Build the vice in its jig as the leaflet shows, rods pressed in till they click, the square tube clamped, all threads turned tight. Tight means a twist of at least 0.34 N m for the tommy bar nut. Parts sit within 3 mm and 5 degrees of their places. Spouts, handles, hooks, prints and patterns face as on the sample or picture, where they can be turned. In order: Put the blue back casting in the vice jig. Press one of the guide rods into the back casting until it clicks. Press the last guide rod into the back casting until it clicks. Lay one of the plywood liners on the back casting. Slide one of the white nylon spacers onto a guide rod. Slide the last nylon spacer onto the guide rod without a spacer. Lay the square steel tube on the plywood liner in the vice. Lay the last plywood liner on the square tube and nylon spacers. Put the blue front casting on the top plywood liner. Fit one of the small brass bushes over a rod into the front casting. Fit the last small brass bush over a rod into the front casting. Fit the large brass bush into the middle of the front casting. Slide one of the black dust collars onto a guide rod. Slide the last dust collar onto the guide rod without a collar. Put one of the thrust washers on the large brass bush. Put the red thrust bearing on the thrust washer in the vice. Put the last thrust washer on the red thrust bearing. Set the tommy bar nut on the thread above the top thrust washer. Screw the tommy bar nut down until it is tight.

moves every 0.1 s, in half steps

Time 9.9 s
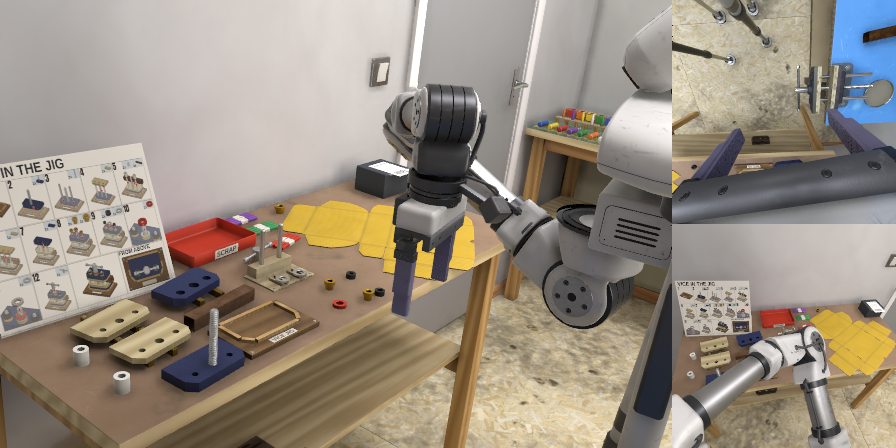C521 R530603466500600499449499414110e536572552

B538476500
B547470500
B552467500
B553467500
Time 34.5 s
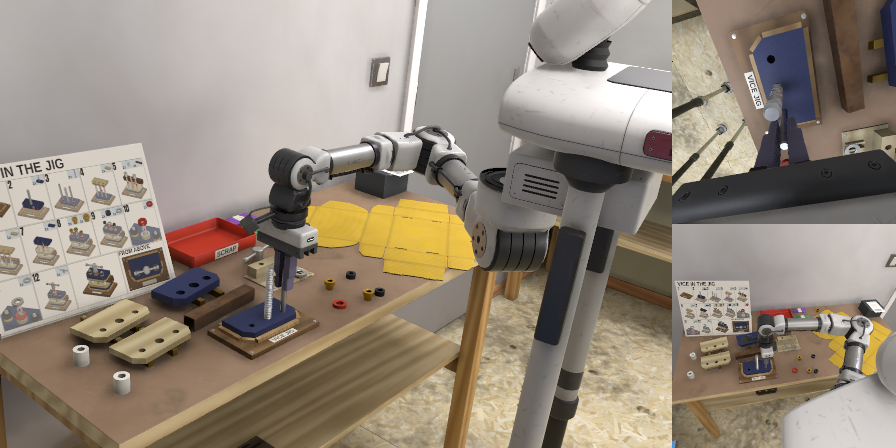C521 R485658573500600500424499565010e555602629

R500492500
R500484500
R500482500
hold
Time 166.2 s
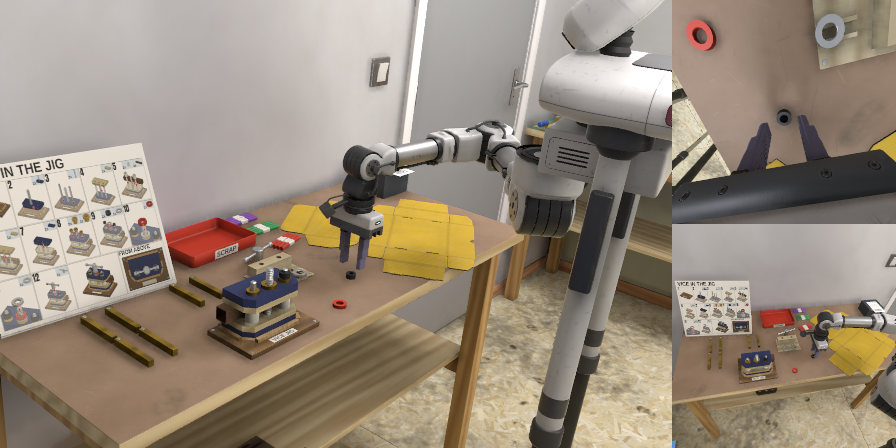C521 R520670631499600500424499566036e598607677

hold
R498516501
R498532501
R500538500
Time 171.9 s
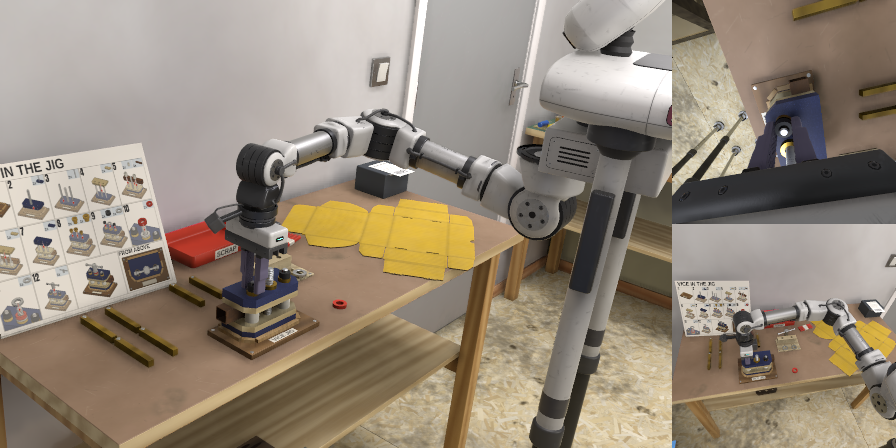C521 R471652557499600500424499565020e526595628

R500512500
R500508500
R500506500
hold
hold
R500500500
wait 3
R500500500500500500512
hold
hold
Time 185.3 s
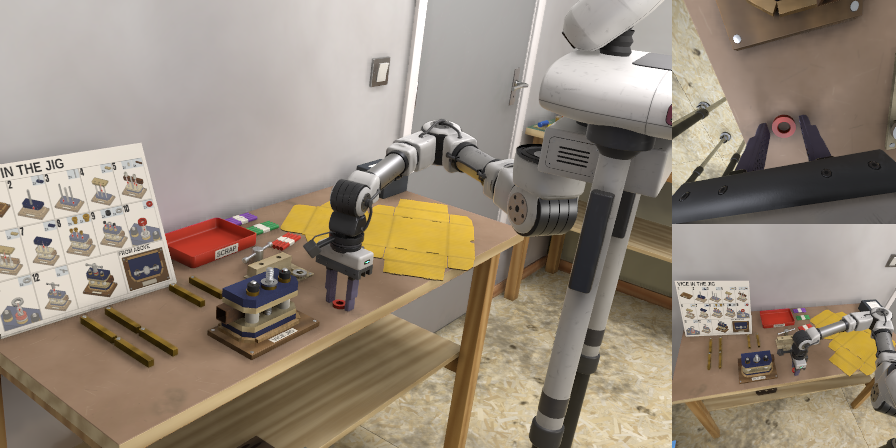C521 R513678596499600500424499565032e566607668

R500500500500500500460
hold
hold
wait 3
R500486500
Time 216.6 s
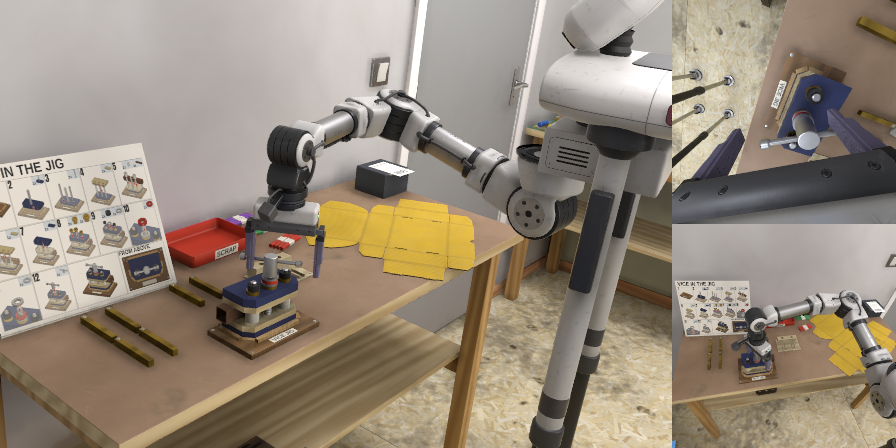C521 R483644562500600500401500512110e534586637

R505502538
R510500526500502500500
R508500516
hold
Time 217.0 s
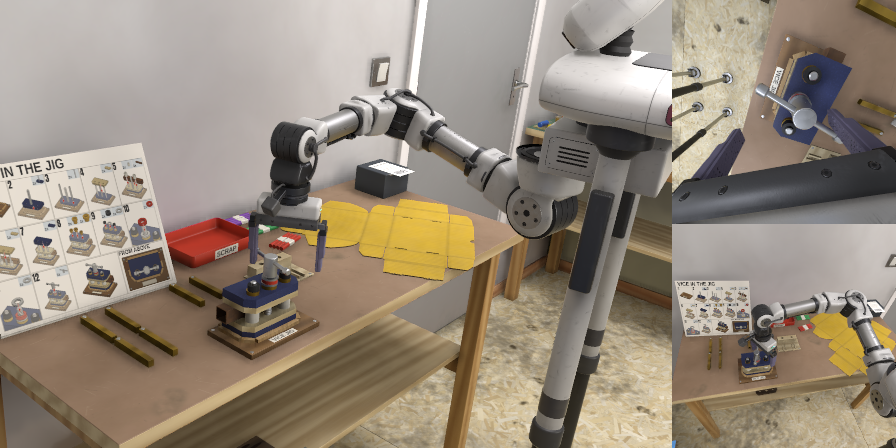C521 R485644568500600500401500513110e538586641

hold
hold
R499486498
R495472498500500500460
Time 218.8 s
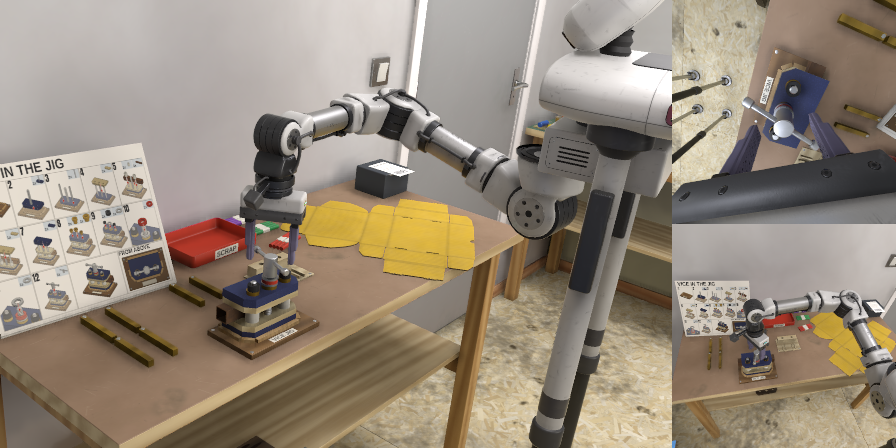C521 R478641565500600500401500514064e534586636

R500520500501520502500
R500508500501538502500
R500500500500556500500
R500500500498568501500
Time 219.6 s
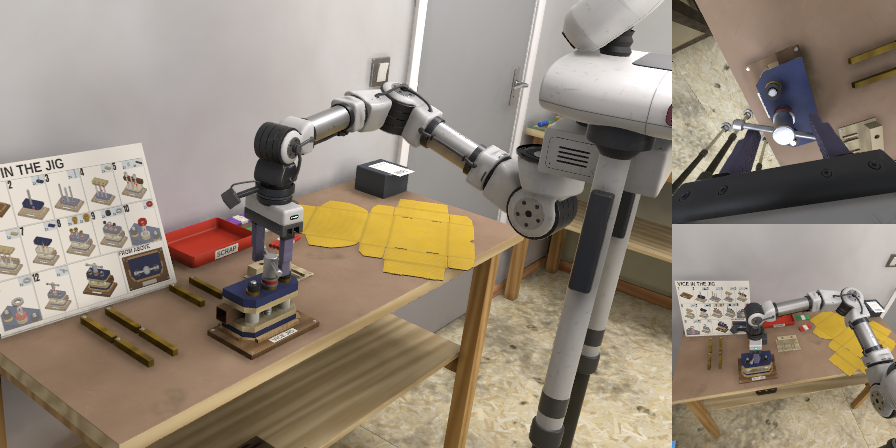C521 R478644565499600500438499578065e535582635

R500500500500574500500
R500500500500574500500
R500500500500572500500
R500500500500570500500e498506501
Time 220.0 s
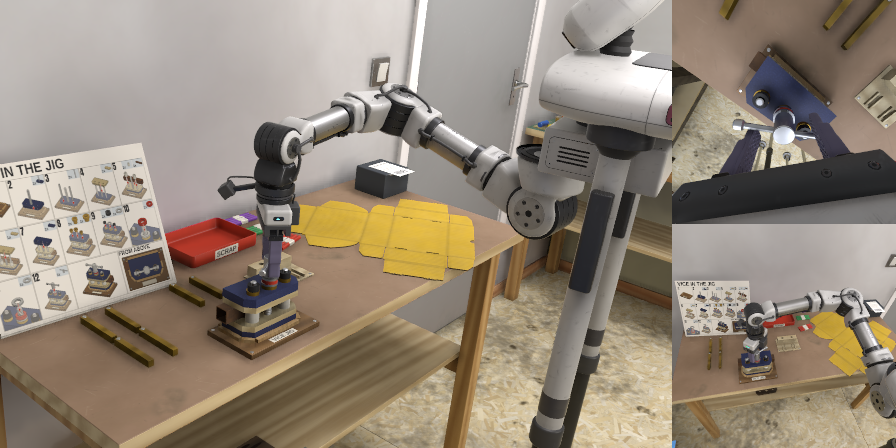C521 R478644565499600500485500599065e535582635

R500500500500562500500e496520506
R500500500500554500500
R500500500500544500500
R500500500500538500500
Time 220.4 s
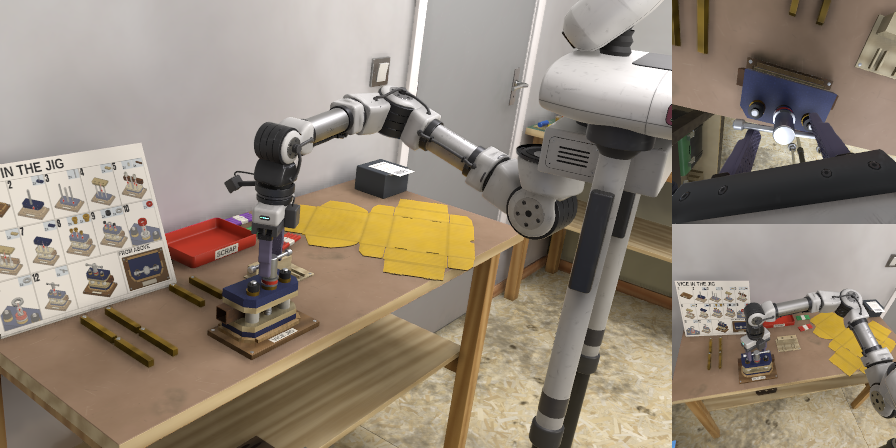C521 R478644565499600500521500598065e534584636

R500500500500536500500
R500500500500534500500
R500500500500534500500
R500500500500534500500
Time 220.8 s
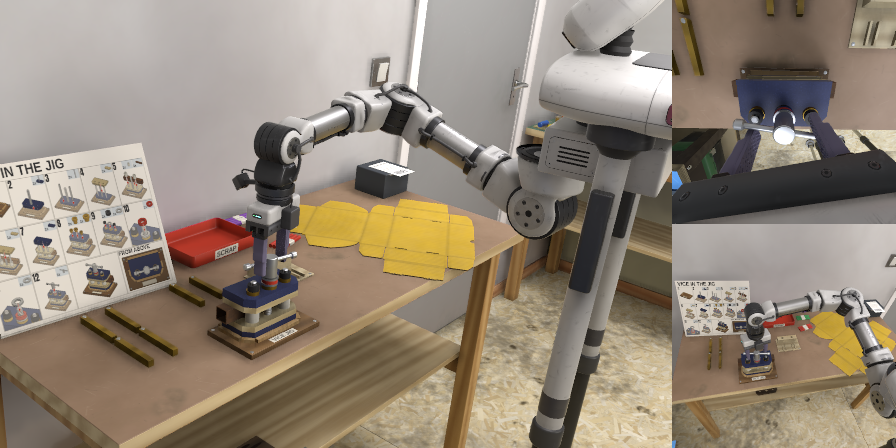C521 R478644565499600500548500588065e535582635

R500500500500534500500e500500500
R500500500500498500500e500500500
hold
hold
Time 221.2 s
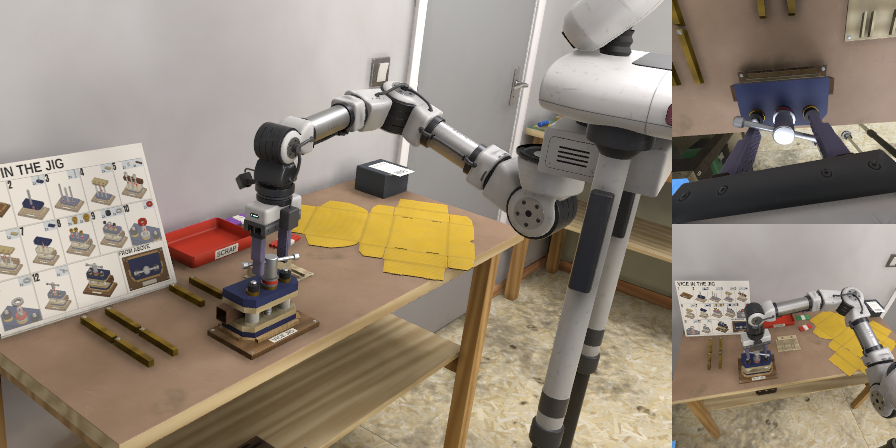C521 R478644565499600500552500585064e535582635

hold
hold
R500500500500508500500e498506501
R500500500500514500500e497512503
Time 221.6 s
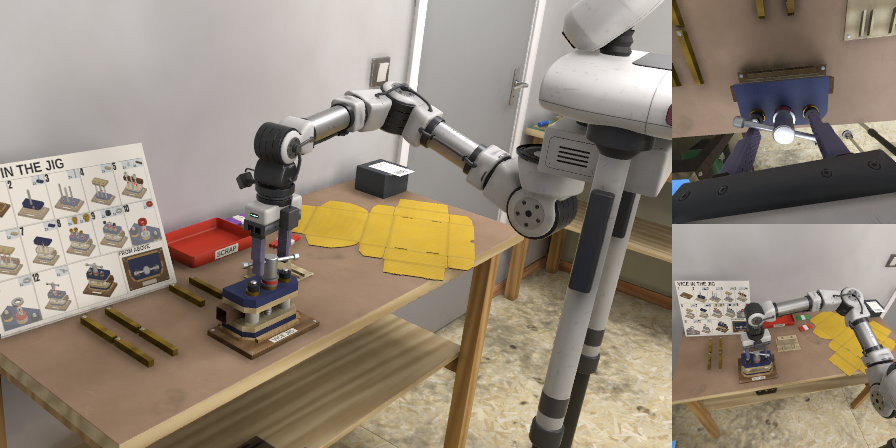C521 R478644565499600500555500583064e535582635

R500500500500518500500e495518504
R500500500500520500500
R500500500500520500500
R500500500500520500500e500502500
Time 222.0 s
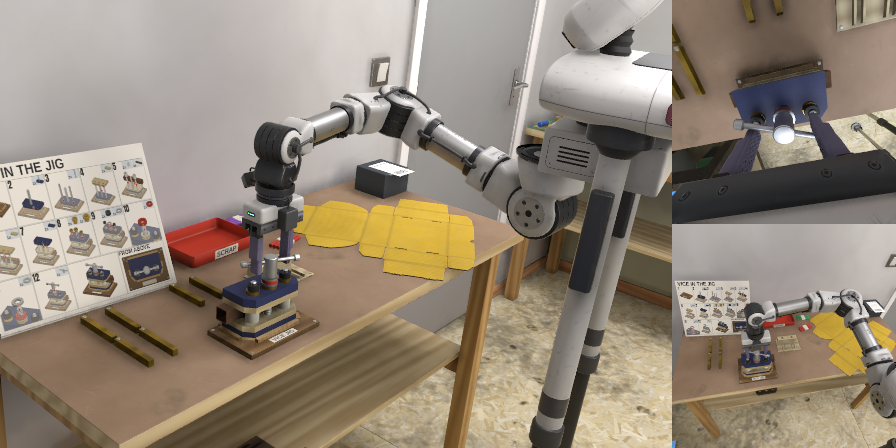C521 R478644565499600500565500576065e534584636

R500500500500516500500
R500500500500512500500
R500500500500510500500
R500500500500510500500
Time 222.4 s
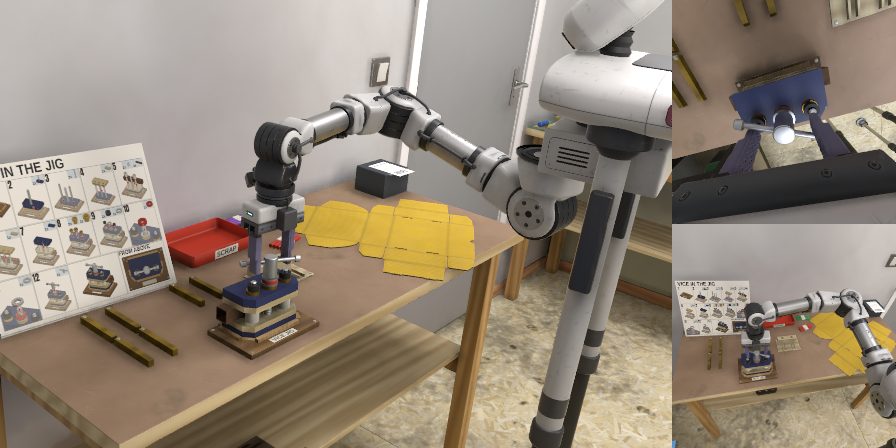C521 R478644565499600500570501571065e534584636

R500500500500510500500
R500500500500510500500
R500500500500510500500
R500500500500510500500
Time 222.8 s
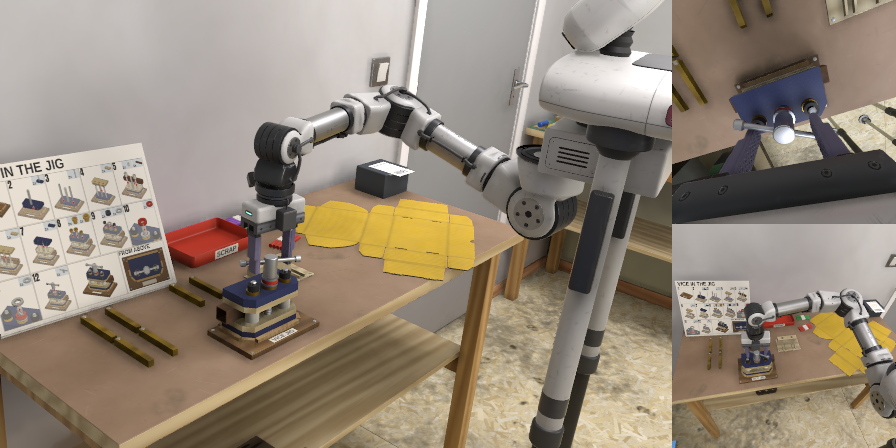C521 R478644565499600500573501569065e534584635

R500500500500498500500
hold
hold
hold
hold
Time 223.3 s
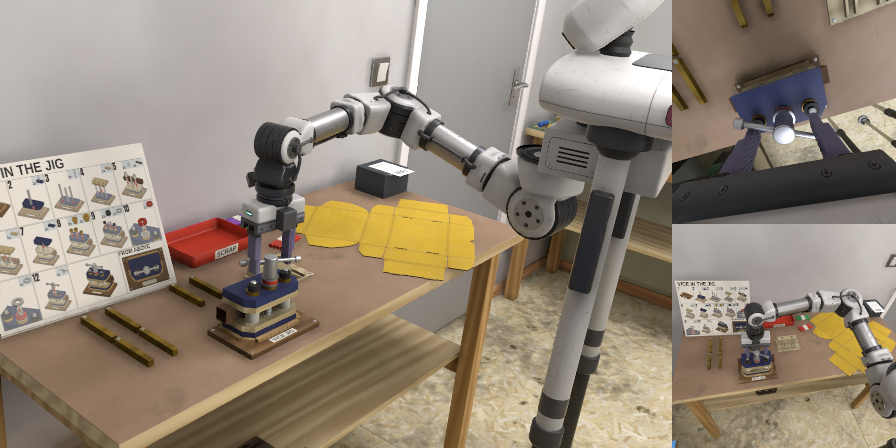C521 R478644565499600500572501570064e534584635

R500500500500486500500
R500498500500472500500
R500484500500476500500
R500466500
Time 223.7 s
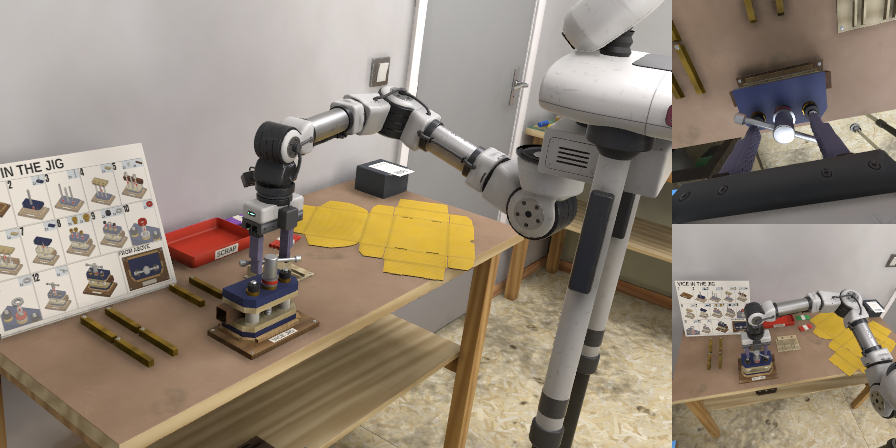C521 R478643565499600500562500578064e534584636

R504442505
R511428513
R531436540e531488533
R551454564e547510564
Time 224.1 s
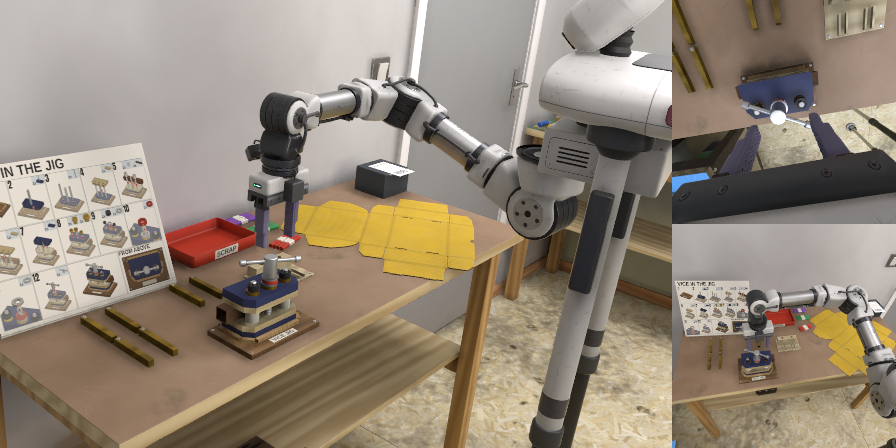C521 R481630568499600500561501579064e538580638

R564472583e562514577
R568480586e572504574
R562486577
R552490566
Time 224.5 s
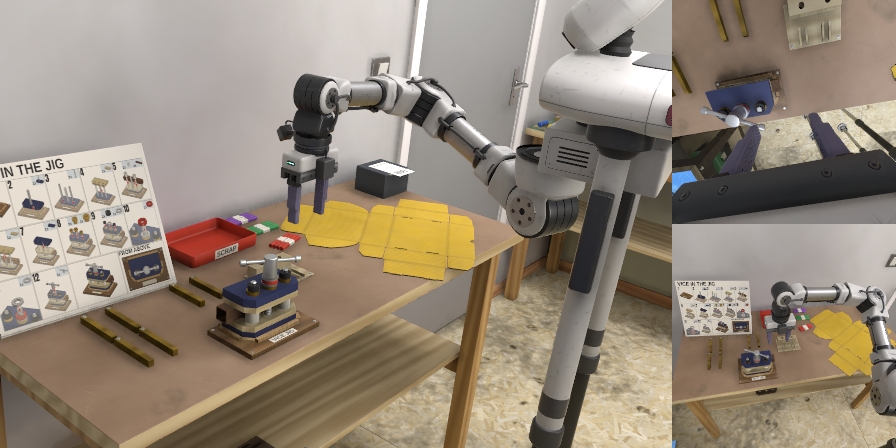C521 R494625585499600500562501579064e552581653

R539494550
R527496533
R514498516
hold
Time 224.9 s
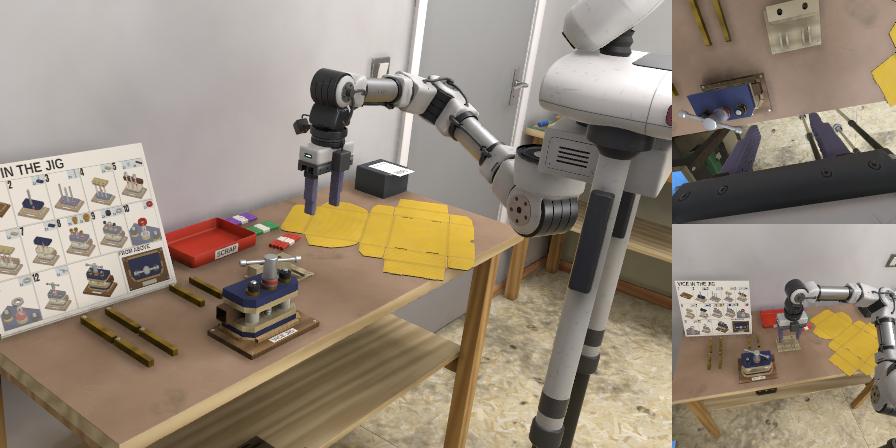C521 R500624592499600500561501579064e560581659

hold
hold
hold
hold
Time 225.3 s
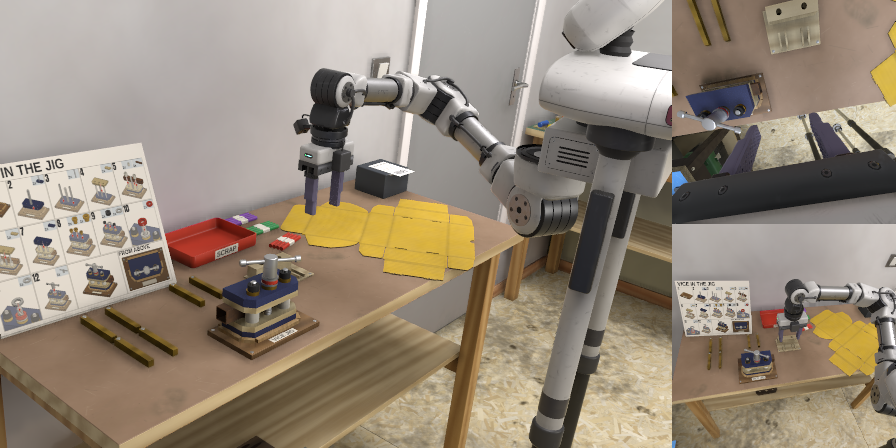C521 R500624592499600500562500579064e560581659

hold
hold
hold
hold
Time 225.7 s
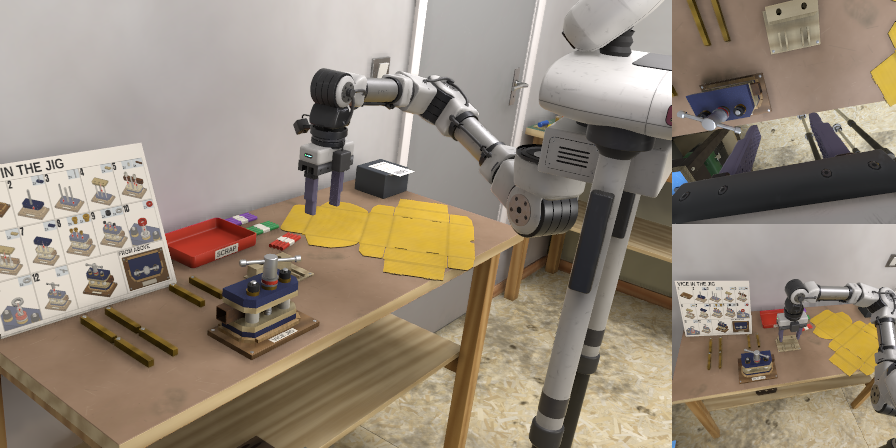C521 R500624592499600500562500579064e560581659

done
